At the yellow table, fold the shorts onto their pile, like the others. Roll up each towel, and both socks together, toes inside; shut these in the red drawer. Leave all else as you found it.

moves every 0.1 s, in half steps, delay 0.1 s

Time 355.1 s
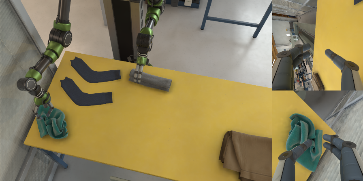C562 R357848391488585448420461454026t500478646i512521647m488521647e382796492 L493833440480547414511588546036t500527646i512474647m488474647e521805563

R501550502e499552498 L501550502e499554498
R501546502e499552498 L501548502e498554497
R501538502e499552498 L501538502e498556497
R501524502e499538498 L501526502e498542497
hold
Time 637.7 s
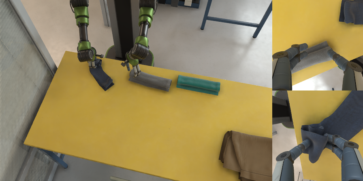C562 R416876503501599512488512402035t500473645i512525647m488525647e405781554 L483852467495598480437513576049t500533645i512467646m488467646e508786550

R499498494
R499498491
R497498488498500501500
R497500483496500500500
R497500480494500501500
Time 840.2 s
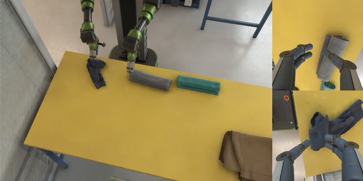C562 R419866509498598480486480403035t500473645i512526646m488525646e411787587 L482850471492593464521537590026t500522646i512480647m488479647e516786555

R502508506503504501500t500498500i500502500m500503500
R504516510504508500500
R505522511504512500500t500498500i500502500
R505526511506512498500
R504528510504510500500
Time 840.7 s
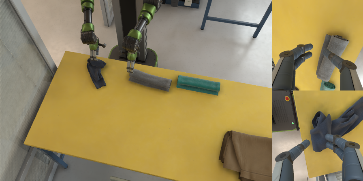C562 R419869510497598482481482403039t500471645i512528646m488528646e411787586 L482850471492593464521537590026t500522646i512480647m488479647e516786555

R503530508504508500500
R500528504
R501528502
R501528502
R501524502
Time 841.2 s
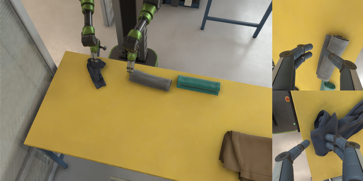C562 R419875511496599485477484404040t500471645i512528647m488528646e411787584 L482850471492593464521537590026t500522646i512480647m488479647e516786555

R499516503
R499508503
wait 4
R501500502
hold
Ri500501500
R500502500
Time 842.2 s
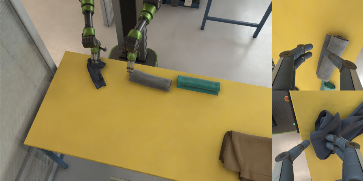C562 R420877511496599485477484404040t500471645i512528646m488528646e411787583 L482850471492593464521537590026t500522646i512480647m488479647e516786555

hold
hold
hold
R503500508500502500500
R506500513500504500500
R509500522500508500500
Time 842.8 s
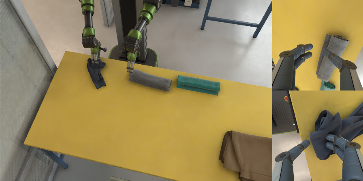C562 R420878512496599485476484404040t500471645i512529646m488528646e411787583 L482850471492593464521537590026t500522646i512480647m488479647e516786555

R513500527500510500500i500499500
R512500530500510500500
R513500527500510500500
R512502526498508501500
R510504520492506503500
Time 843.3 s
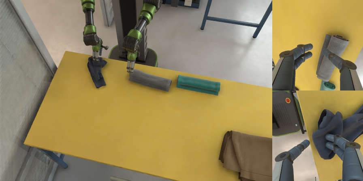C562 R422878517495599485470484406040t500471645i512528646m488528646e411787587 L482850471492593464521537590026t500522646i512480647m488479647e516786555

R508506516484504505500i500499501
R507506515477504508500
R507508515469504510500
R505508516467504511500
R505508516465504513500
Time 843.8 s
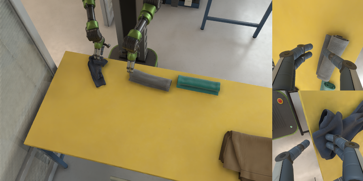C562 R423879519490595471468470410040t500471645i512528647m488528646e410786596 L482850471492593464521537590026t500522646i512480647m488479647e516786555

R507508515467504511500
R507508515467504511500i500500499
R507510515467504511500
R507510515466506514500
R507510515466506514500
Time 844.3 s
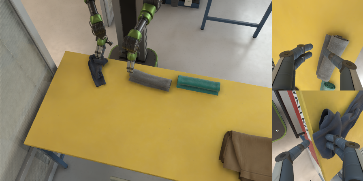C562 R424881522479583448470444423040t500471645i512528647m488528646e403784608 L482850471492593464521537590026t500522646i512480647m488479647e516786555

R506510513466504514500
R506510513466504514500
R506508513466504514500
R506508513468504513500
R505508511468504513500
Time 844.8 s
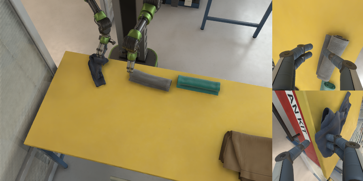C562 R425883524469565431474424440040t500471645i512528647m488528646e395783607 L482850471492593464522537590026t500522646i512480647m488479647e516786555

R506508510470504512500
R505506508476504511500
R504504507481502507500
hold
hold
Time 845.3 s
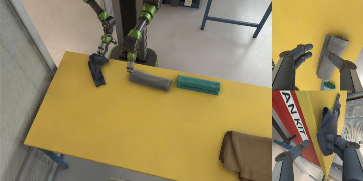C562 R426884525464551422478414454040t500471645i512528647m488528646e393784603 L482850471492593464522537590026t500522646i512480647m488479647e516786555

R501500502498500501500
hold
hold
hold
R501494502
R501490502
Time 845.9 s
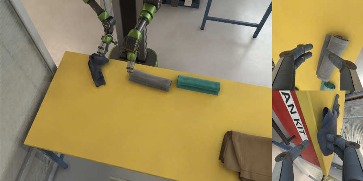C562 R426884525463550421479413455040t500471645i512528647m488528646e393784602 L482850471492593464522537590026t500522646i512480647m488479647e516786555

R501486502
R500482500
R499482498
R499484498
R500488496
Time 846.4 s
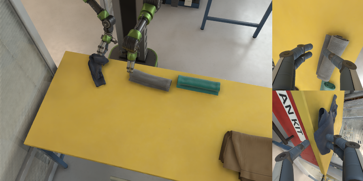C562 R426881524463550422479413455040t500471645i512528646m488528646e392783603 L482850471492593464522537590026t500522646i512480647m488479647e516786555

R498494494
R497496488
R495498484
R496498486
R496500490
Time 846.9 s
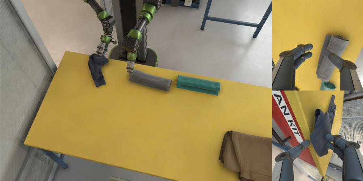C562 R425880522463550422479413455040t500471645i512528646m488528646e392783604 L482850471492593464522537590026t500522646i512480647m488479647e516786555

R498502494
R500504496
R499508498
R500514500
R499518498
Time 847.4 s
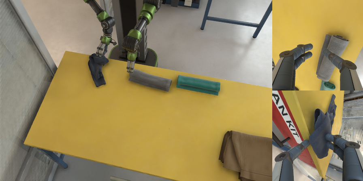C562 R424881521463550422479414454040t500471645i512528646m488528646e394783604 L482850471492593464522537590026t500522646i512480647m488479647e516786555

R501520497
R502518499
R502516499
Rt500500501
R500506500
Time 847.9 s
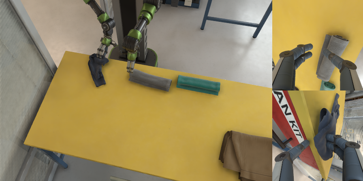C562 R425885521463550422479413455040t500471645i512528646m488528646e396784602 L482850471492593464521537590026t500522646i512480647m488479647e516786555

hold
hold
Rm500499500
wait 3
R500502500m500499501
R498504501t500499500
R499506503
R499504503500502500500m500498500
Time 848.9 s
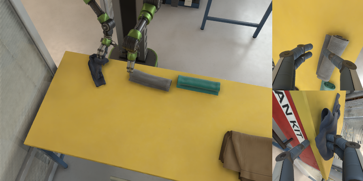C562 R425886521464550422479413455040t500471646i512528646m488529647e396784602 L482850471492593464521537590026t500522646i512480647m488479647e516786555

R502504503i500499500
R502502506t500500499i500498500
R503502508m500498499
R502500511m500497499
R503500512
